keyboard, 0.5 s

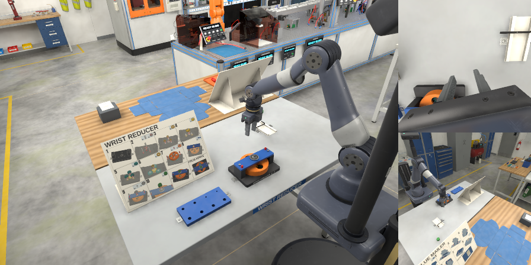R 197 734 1073, -5 100 5, 69 0 72, 44. Base. Camera 834, -4 56 83, 100 8 0

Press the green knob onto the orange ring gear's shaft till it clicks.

> d14 f16 w121 i3 e10 j2
